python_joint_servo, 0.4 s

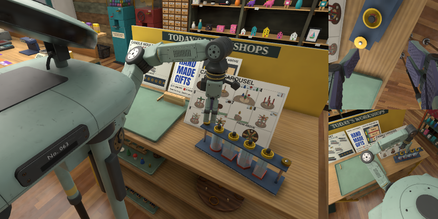R joints -14 118 65 105 56 104 -25, 498 -301 222, 1 0 -100, -97 -25 -1, 75. Torso joints 621. Base. Camera -120 -442 652, 72 40 -56, 48 -88 -2
arm.servo_j([-0.241, 2.062, 1.138, 1.824, 0.978, 1.810, -0.445])
arm.gripper.move(0.075)
torso.move(0.621)
base.move(0.000, 0.000, 0.000)

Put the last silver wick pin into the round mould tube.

arm.servo_j([-0.342, 2.059, 1.013, 1.951, 0.891, 1.832, -0.523])
arm.gripper.move(0.120)
